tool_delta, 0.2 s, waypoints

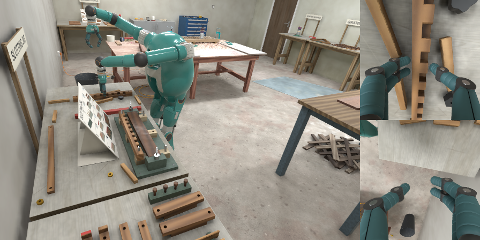R -618 398 1704, 1 100 -1, -78 0 -63, 38, tips 0 -28 145, 12 27 147, -12 27 147. L -505 681 1470, -1 100 3, 43 3 -90, 34, tips 0 26 145, 12 -25 147, -12 -25 146. Base. Camera 721, 4 51 86, 100 -8 0

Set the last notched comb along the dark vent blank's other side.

R500500500t500500500i500500500m500500500 L500500503500500500492t500495500i500506500m500505500 B500500500
